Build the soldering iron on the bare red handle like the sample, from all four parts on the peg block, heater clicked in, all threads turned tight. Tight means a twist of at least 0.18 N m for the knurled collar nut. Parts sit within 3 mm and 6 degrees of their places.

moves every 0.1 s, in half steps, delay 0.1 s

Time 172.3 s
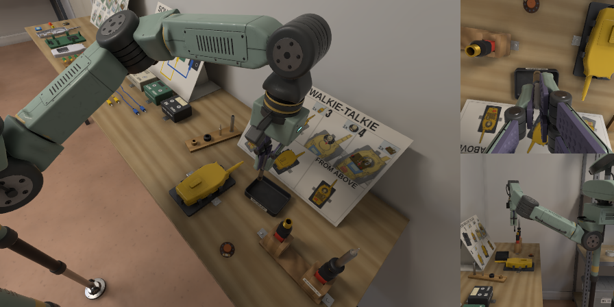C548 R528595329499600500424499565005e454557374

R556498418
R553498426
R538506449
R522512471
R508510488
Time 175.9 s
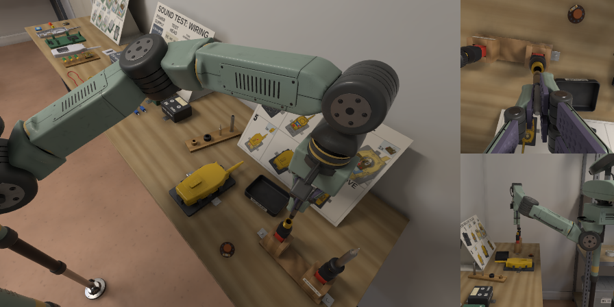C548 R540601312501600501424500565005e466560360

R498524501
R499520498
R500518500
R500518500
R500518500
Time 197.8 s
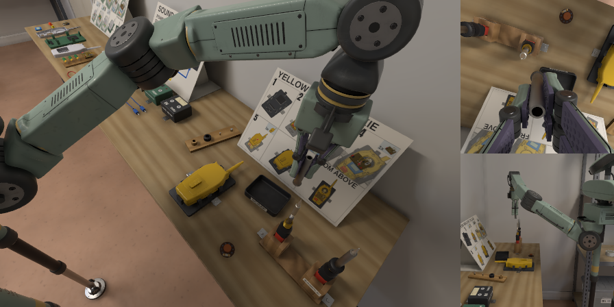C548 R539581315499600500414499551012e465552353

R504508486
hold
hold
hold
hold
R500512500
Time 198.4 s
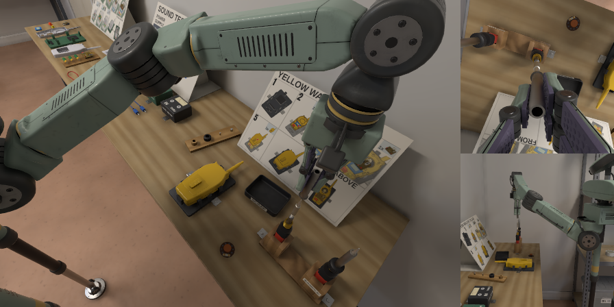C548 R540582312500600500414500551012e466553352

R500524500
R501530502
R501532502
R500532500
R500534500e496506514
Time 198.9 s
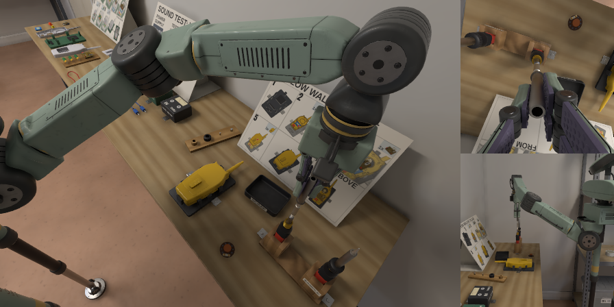C548 R540589312500600500414500551012e466556356

R500542500
R500548500
R500554500
R500552500
R500546500
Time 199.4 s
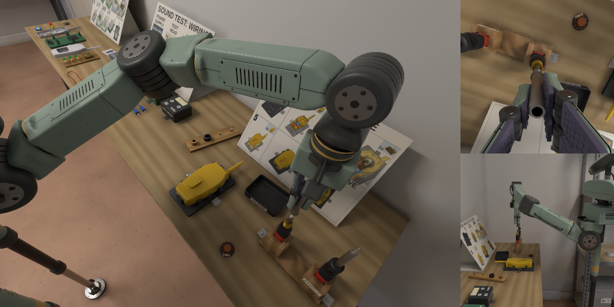C548 R540601312500600500414500551012e466560360

R500536500
R500526500
R500520500
R500510500
hold
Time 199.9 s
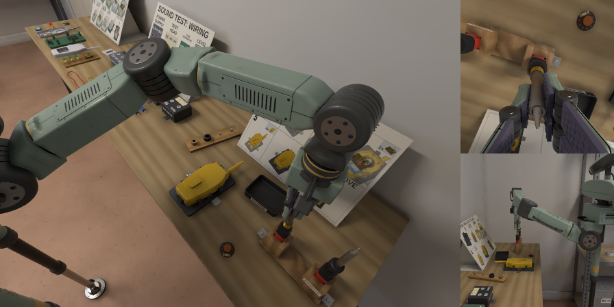C548 R540609312500600500414500551012e467563362

hold
R500502500500500500532
hold
hold
hold
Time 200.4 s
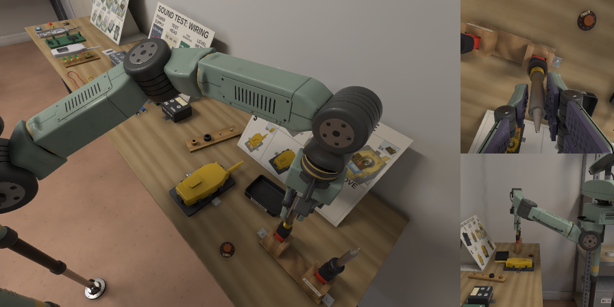C548 R540609312500600500414500551028e466563362

hold
R500500500
R500498500
R500482500
R500460500500498500500
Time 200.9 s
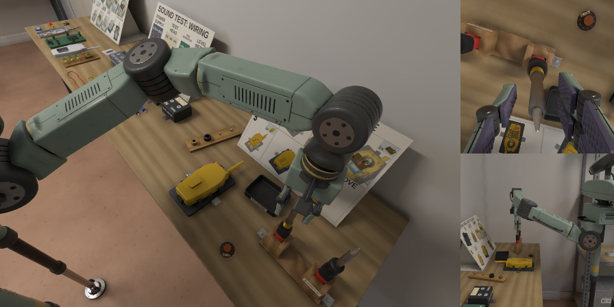C548 R540608312500600500414500551044e466562362

R500430500500488500500
R500410500500476500500
R498398501500468500500
R495402507500464500500
R488422520500462500500
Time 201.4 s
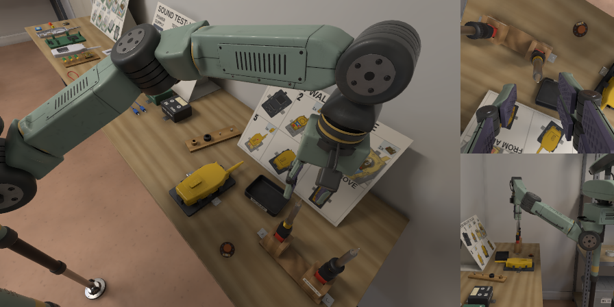C548 R540585313500600500405500531044e465552354

R478448539500462500500
R468484561500462500500
R458510578501462502500e456506574
R452526591501462502500e449516588
R450532592500464500500
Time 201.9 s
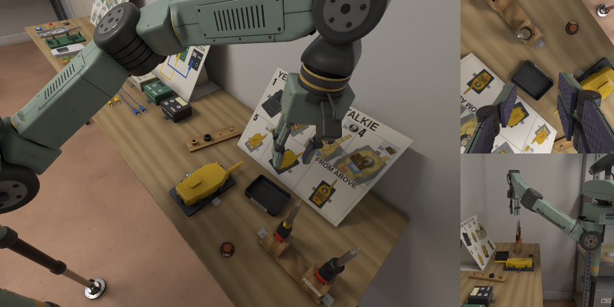C548 R531581330500600500400500496044e455550368

R449538591498464501500
R449540591498462501500
R450544592500462503500e436524567
R452546591500464503500e441538566
R455548586500464500500e441536558
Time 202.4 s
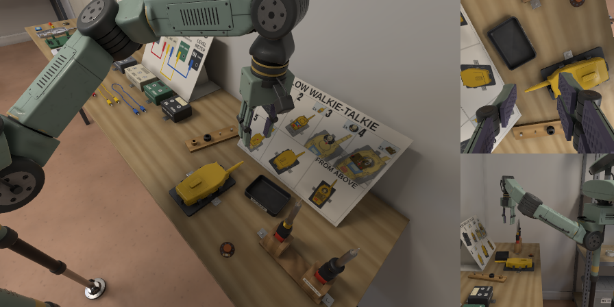C548 R517592354500600500407500462044e437555388

R453550584500464500500
R454552581501464502500
R457554579500462503500
R457558579498462501500
R455560580500462500500
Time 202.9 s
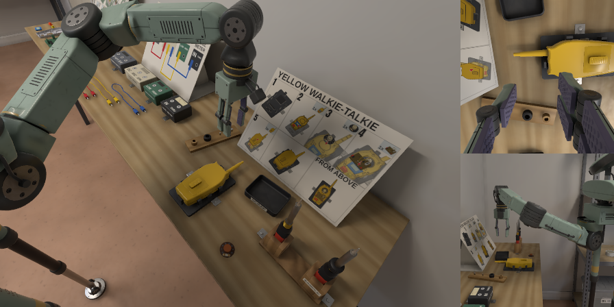C548 R505606376500600499426500433044e420562399

R455564583501462502500
R457566579500462500500
R458564578500464500500
R457564576500464500500
R460564573500464500500
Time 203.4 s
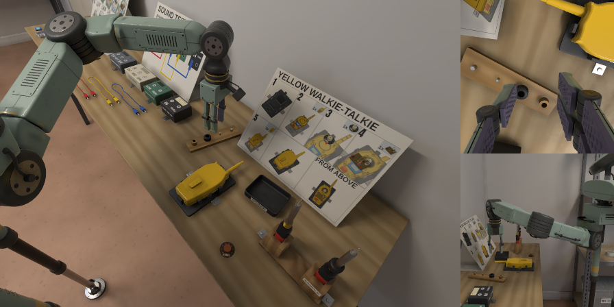C548 R494623397500600499453500412044e404570405

R464564565501466502500
R477550544501474502500
R488536520502484499500
R495520507502492499500
hold
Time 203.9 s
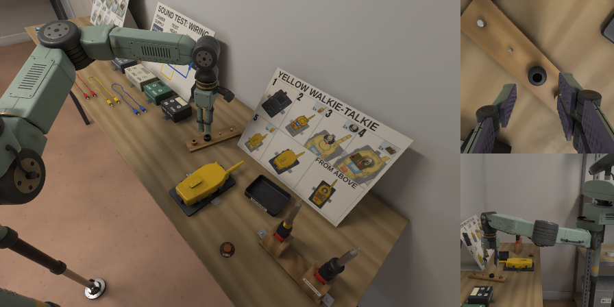C548 R488636407500600500473500404044e398575407

hold
hold
R502510499
R502524499
R500540500
R500546500
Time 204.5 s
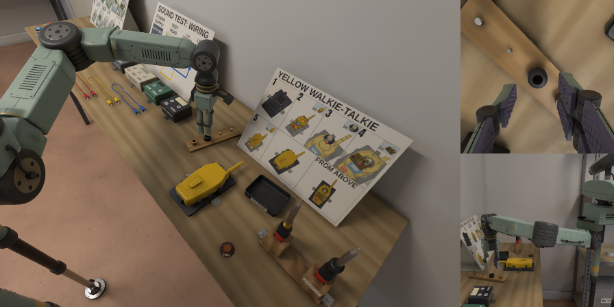C548 R488639407500600500473500404044e398577408

R500540500
R500532500
R500524500
R500518500
R500510500
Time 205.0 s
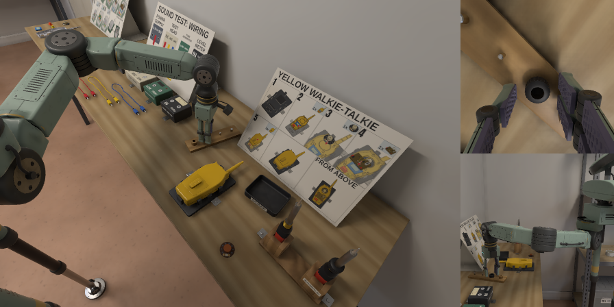C548 R488648407500600500473500404044e398581409

R500504500
hold
R500500500500500500460
R500500500500500500460
R500500500500500500460
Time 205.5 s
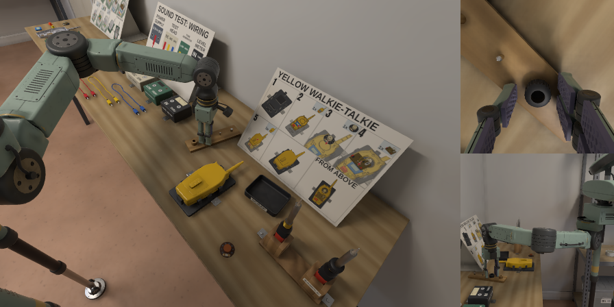C548 R488649407500600500473500404037e398581409

R500500500500500500463
hold
hold
hold
hold
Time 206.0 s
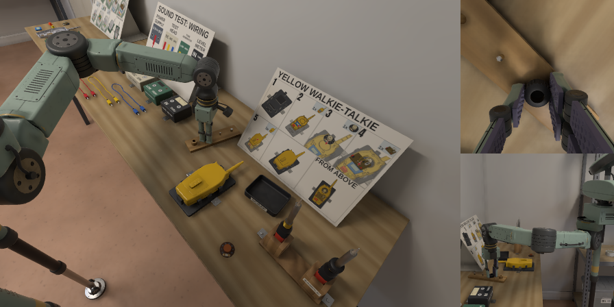C548 R488649407500600500473500404026e398581409

R500482500
R500462500500498500500
R502438499500488500500
R505424493500476500500
R512422480500468500500
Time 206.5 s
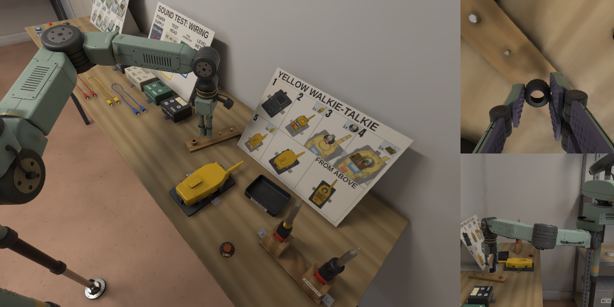C548 R489638406500600500481500402026e398575407

R519428463498464501500
R528438447498464501500
R535446436500464500500
R535450430500464500500e546486490
R537450429500464500500e548494491
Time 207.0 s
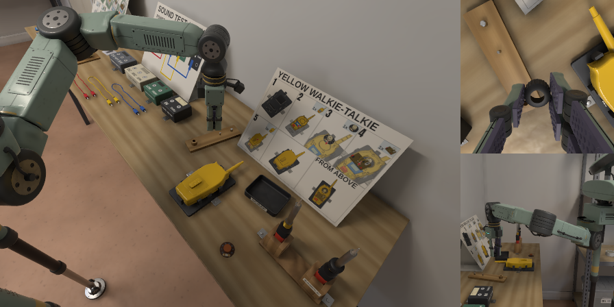C548 R496621392500600500514500401026e407565404

R538450431498462501500
R537450429498462501500e553480482
R537452429500464500500e554492483
R538456431500464500500e553484476
R540456429500462500500e551470467
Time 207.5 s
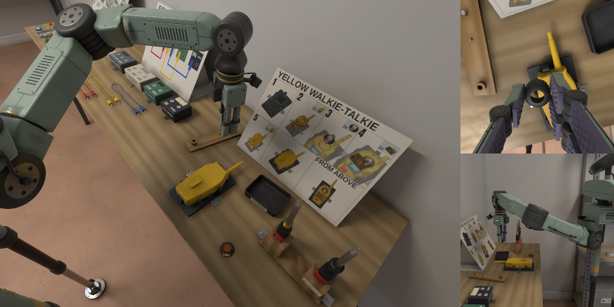C548 R506608373500600500547500412026e421561398

R535458430500464500500e552482472
R537460429500464500500e556494473
R538466431500464500500e555488466
R542466422500462500500e556480458
R542464417500462500500e563494457
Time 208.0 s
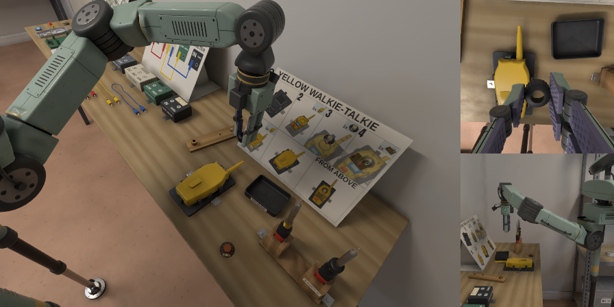C548 R516597354499600500575501433026e436556389

R542468420500464497500e563496454
R543474421499464498500
R543474418500464500500
R544476416500464500500
R545478417500462497500e556494436
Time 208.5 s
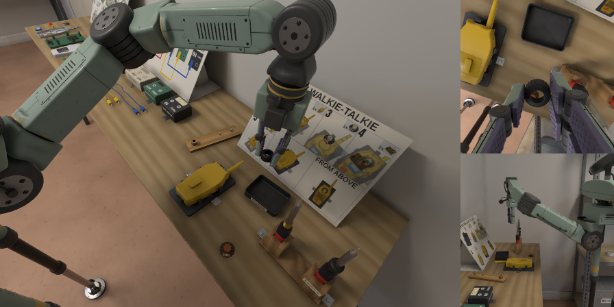C548 R528590332499600500592501462026e452552373

R543480418500462497500e559508437
R542482422500464500500
R539484425500466500500
R527494445500472497500
R517504467500480497500
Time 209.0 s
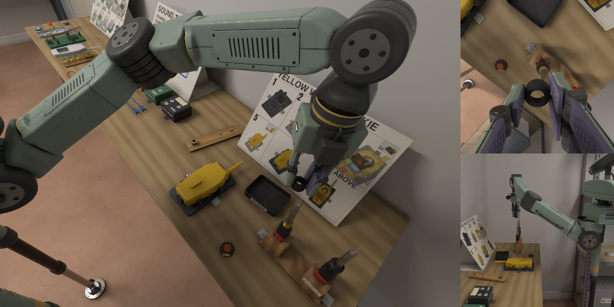C548 R538585312499600500600501493026e464553356

R510506487
R505502496500496500500
hold
hold
hold
hold
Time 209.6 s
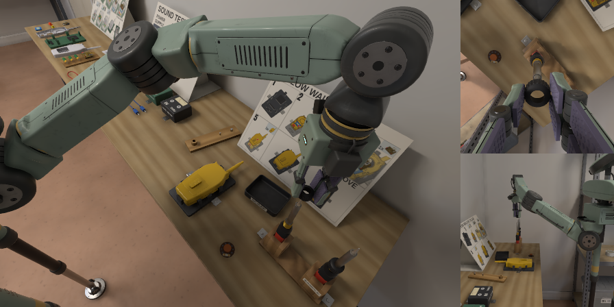C548 R539586310500600500600500498026e465553354

R500514500500484500500
R500530500500468500500
R501542502500460500500
R500544503500460500500
R500538500497460500500
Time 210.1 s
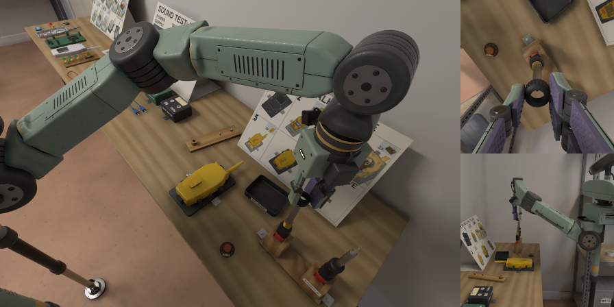C548 R539594311500600501597500524026e465554357

R500526500497460500500
R500520500500460500500
R500516500500464500500
R500510500500478500500
hold
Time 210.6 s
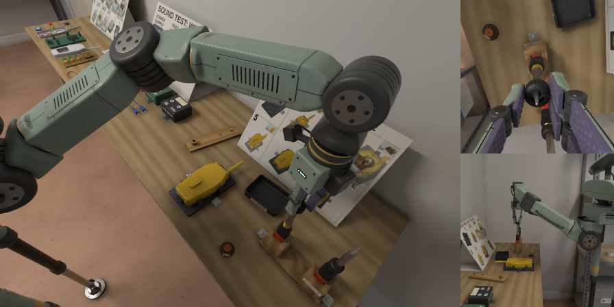C548 R539599310500600500585500553026e464554358

hold
R500496500
R500490500
R500490500500500500500
R497500500
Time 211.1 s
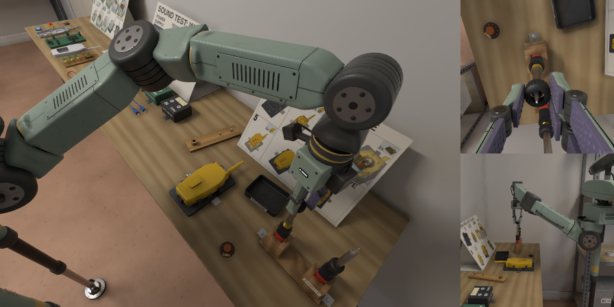C548 R539597310500600500584500554026e464554358

R500510500
R500514500
R500510500
hold
hold
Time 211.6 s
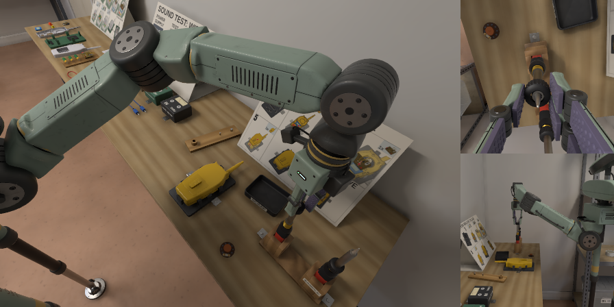C548 R539599311500600500584500554026e464554358

R500516500
R500534500
R500548500
R500554500
R500550500
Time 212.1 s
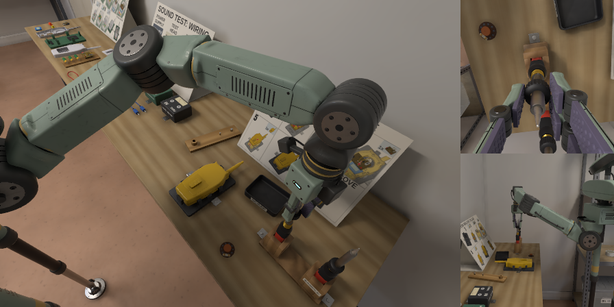C548 R539609310500600500584500554026e465558361

R500538500
R500526500
R500520500
hold
hold
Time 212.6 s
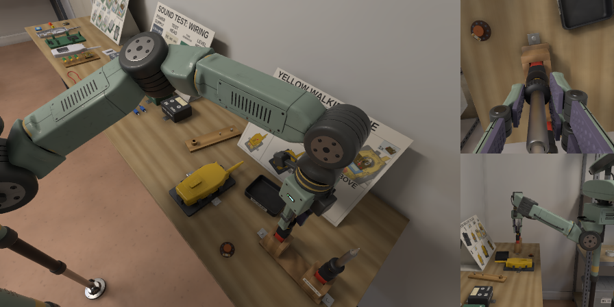C548 R539615310500600500584500554026e465560362

hold
R500502500500546500500
R500502500500592500500
R500502500500610500500
R500502500500612500500
R500502500500610500500
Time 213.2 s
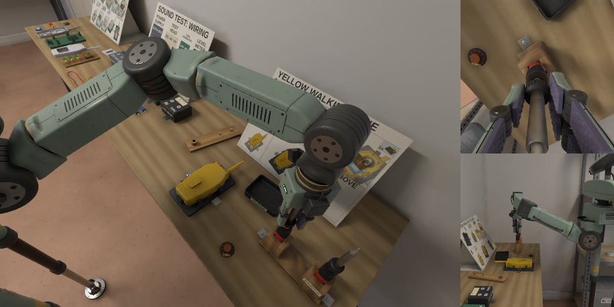C548 R539615311500600500600500494026e466564363

R500502500500610500500e507524505
R500502500500610500500
R500502500500610500500
R500502500500612500500
R500502500499612498500
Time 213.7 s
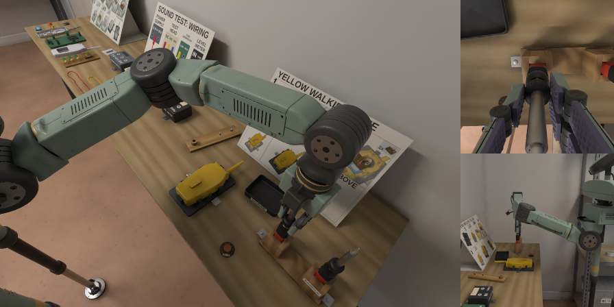C548 R539615311500600500547500412026e468569364

R500502500500612500500
R500502500500612500500
R500502500500610500500
R500502500500612500500
R500502500500614500500
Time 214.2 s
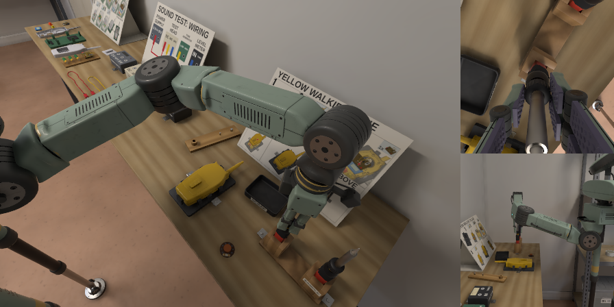C548 R539615311500600500448500414026e469573364

R500502500500612500500
R500502500500610500500
R500502500500612500500e500496500
R500502500500612500500
R500502500500610500500
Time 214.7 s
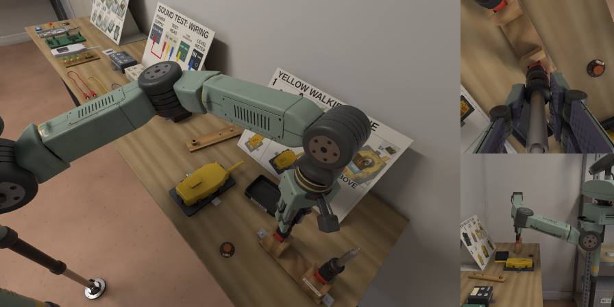C548 R539615311500600500400500500026e469574365

R500502500500612500500
R500502500500612500500
R500502500501612502500e497490497
R500502500501610502500
R500502500500612500500
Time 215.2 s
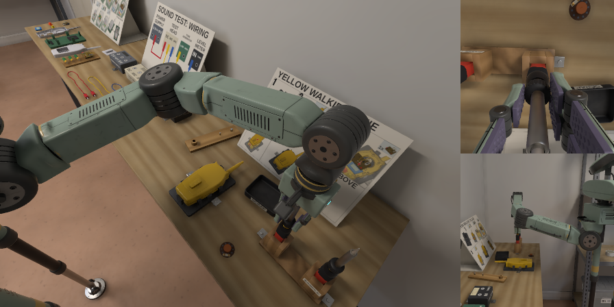C548 R539616310500600500448500586026e469574365

R501502502500612500500
R500502500500610500500
R500502500500606500500
R500500500500564500500
R500500500500526500500
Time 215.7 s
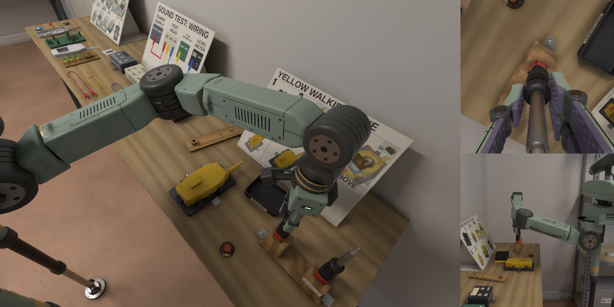C548 R539616311500600500541501591026e470577365

hold
hold
R500500500500500500515
hold
hold
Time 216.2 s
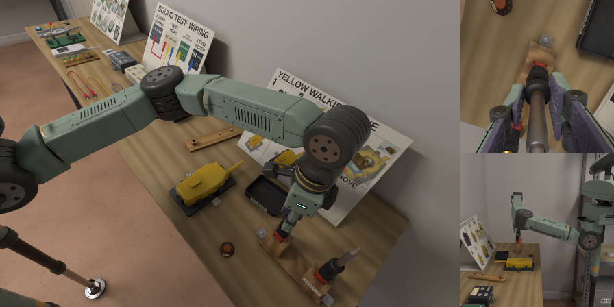C548 R539616311500600500546500589031e470577365

hold
R500500500500492500500
R500500500500454500500
R500500500500414500500
R500500500500398500500
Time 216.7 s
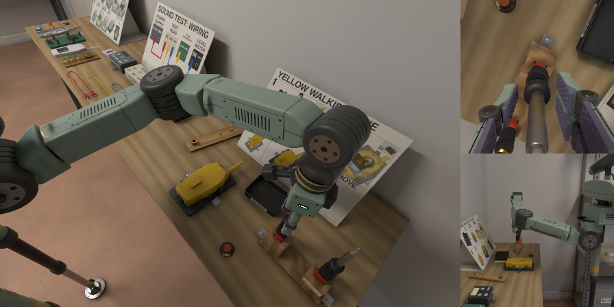C548 R539616311500600500524500597041e470576365

R500500500500394500500
R501500502500392500500
R500500500500392500500
R500500500500392500500
R500500500500392500500
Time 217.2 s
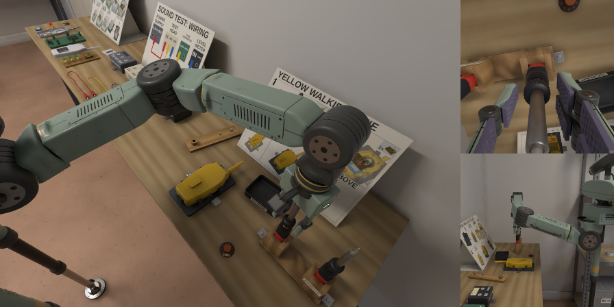C548 R539616310500600500432500573041e469573365

R500500500500390500500
R500500500500392500500
R501500502498390501500
R500498500498392501500
R500500500500392500500
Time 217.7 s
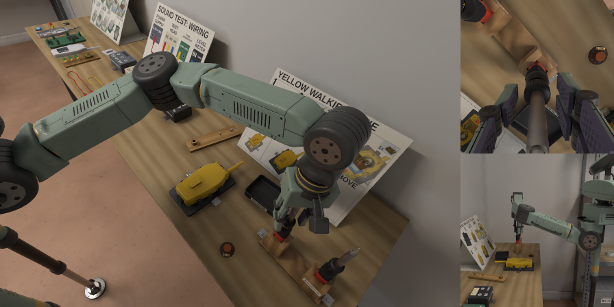C548 R539616311499600500402499481041e468569364

R500500500500394500500
R500500500500392500500
R500500500500390500500
R500500500500392500500
R500498500500392500500e497492500
